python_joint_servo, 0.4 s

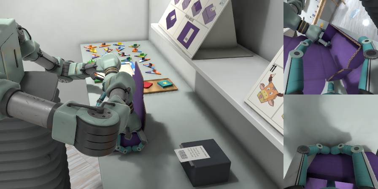R joints 80 32 -92 112 -142 105 80, 469 -117 764, 14 -2 -99, -84 52 -13, 8, tips 0 -11 132, 9 3 130, -13 9 131. L joints 29 40 -30 112 -98 75 168, 430 66 843, 2 -94 -35, -87 16 -47, 142, tips 0 85 145, 57 -32 151, -81 -46 139. Torso joints 255. Base. Camera 381 -949 1386, 13 89 -44, 99 -14 1
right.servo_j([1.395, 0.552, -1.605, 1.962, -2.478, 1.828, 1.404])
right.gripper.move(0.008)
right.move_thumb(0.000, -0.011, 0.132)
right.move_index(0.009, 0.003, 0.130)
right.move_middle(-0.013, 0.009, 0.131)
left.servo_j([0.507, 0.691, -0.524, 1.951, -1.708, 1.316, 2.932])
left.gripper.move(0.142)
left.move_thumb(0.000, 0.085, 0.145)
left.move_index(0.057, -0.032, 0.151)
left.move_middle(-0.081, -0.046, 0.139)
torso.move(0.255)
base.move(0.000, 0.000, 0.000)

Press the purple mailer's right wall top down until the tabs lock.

right.servo_j([1.393, 0.550, -1.607, 1.960, -2.479, 1.827, 1.404])
right.gripper.move(0.006)
right.move_thumb(0.001, -0.011, 0.132)
right.move_index(0.006, 0.005, 0.130)
right.move_middle(-0.011, 0.008, 0.131)
left.servo_j([0.507, 0.686, -0.525, 1.948, -1.707, 1.315, 2.930])
left.gripper.move(0.118)
left.move_thumb(0.001, 0.071, 0.150)
left.move_index(0.046, -0.026, 0.152)
left.move_middle(-0.067, -0.034, 0.146)
